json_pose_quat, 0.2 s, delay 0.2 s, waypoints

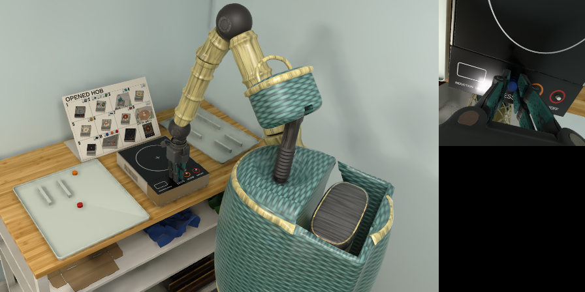R 556 -264 92, 0 0 -100, -34 -94 0, 18. Base. Camera -215 926 1233, 37 -74 -57, -86 -50 10
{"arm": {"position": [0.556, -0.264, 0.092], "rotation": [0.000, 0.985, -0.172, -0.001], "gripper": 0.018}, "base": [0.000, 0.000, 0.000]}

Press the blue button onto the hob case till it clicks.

{"arm": {"position": [0.556, -0.264, 0.074], "rotation": [-0.001, 0.985, -0.172, -0.004], "gripper": 0.000}}
